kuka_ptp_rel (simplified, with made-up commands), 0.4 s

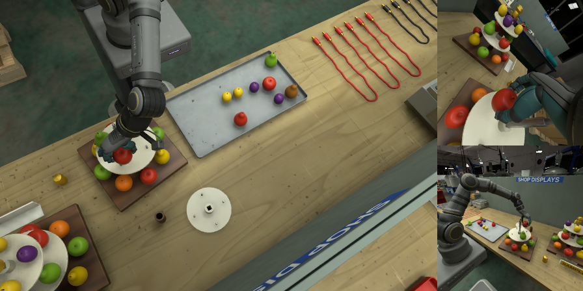R joints -18 36 -41 89 -16 59 91, 494 -198 182, -1 1 -100, -15 -99 -1, 43, tips 12 10 105, 18 66 105, 3 66 105. Torso joints 579. Base. Camera 833 -153 909, -30 24 -92, 51 86 6

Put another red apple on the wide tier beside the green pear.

PTP_REL {A1 1.10, A2 1.08, A3 0.11, A4 -0.10, A5 0.52, A6 -0.97, A7 -0.08}
GRIP(28.3)
